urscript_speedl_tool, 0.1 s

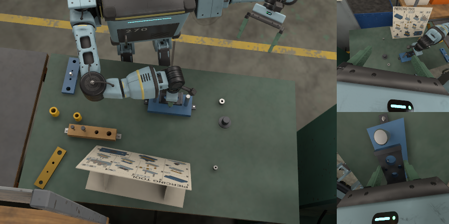R 89 1402 581, 0 100 0, -10 0 -100, 56. L 366 1040 652, -35 62 -70, -87 6 49, 110. Base. Camera 2349, 5 94 34, 100 -5 0

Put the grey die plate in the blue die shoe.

speedl(in_tool([0.001, 0.002, 0.052, 0.00, 0.00, 0.00]), a=5) # right
rq_move(148) # right
speedl(in_tool([0.000, 0.000, 0.000, 0.00, 0.00, 0.00]), a=5) # left
rq_move(0) # left
set_base([0.000, 0.000, 0.00])
